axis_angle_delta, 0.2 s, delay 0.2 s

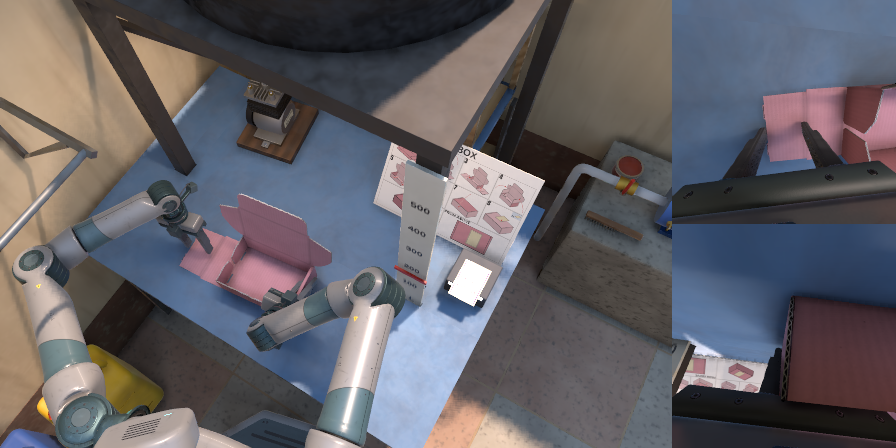R 600 -15 28, 82 -14 -56, 18 98 2, 10. L 617 344 28, -7 -10 -99, -7 -99 11, 64. Base. Camera 104 -349 1548, 41 19 -89, 29 -96 -7

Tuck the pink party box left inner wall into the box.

right position: 0.4 -0.4 -1.8; rotation: -0.28 -0.95 -0.16 7.5; gripper: 0.8
left position: 0.4 1.0 -1.1; rotation: 0.28 -0.45 -0.85 8.3
base: 0.0 0.0 0.0
